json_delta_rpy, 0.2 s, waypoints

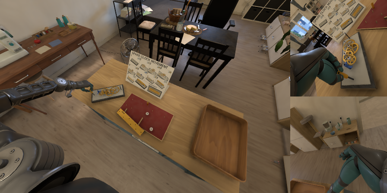R 254 -553 293, 78 25 -57, 9 -95 -29, 96, tips 15 -12 123, 21 106 124, 4 106 125, -13 107 122. L 322 700 110, 10 17 -98, -97 26 -6, 5, tips 15 -36 124, 23 -57 125, 7 -56 125, -11 -43 56. Base. Head 36 59. Camera 215 40 786, 42 31 -85, 59 -81 0

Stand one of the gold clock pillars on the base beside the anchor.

{"right": {"position": {"x": 0.0, "y": -0.1, "z": 0.0}}, "left": {"position": {"x": 0.0, "y": 0.0, "z": -18.0}, "grip": 0.00, "thumb": {"thumb_x": -0.2, "thumb_y": -8.5, "thumb_z": -2.5}, "index": {"index_x": -0.8, "index_y": 3.8, "index_z": -1.2}, "middle": {"middle_x": -0.6, "middle_y": 4.6, "middle_z": -2.5}, "ring": {"ring_x": 0.0, "ring_y": 0.0, "ring_z": -0.1}}, "head": {"pan": -0.1, "tilt": 0.0}}
